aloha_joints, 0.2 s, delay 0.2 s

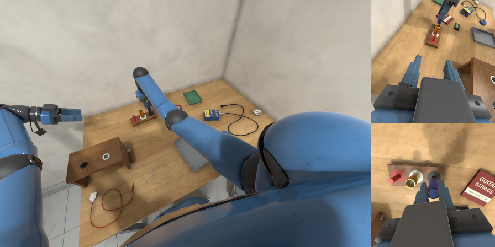R joints -11 62 46 1 -100 -5, 751 -86 887, 14 5 -99, 28 -96 -1, 24. L joints 20 69 28 60 -107 -83, 728 258 976, 8 -85 -51, -98 -16 12, 50. Torso joints 517. Base. Camera 99 -34 1438, 56 -28 -78, -45 -89 0
[0.354, 1.207, 0.495, 1.045, -1.860, -1.451, 0.53, -0.184, 1.087, 0.801, 0.023, -1.745, -0.094, 0.26, 0.517, 0.000, 0.000, 0.000]

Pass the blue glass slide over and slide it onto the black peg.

[0.354, 1.207, 0.496, 1.045, -1.860, -1.450, 0.53, -0.184, 1.078, 0.785, 0.022, -1.720, -0.094, 0.00, 0.517, 0.000, 0.000, 0.000]
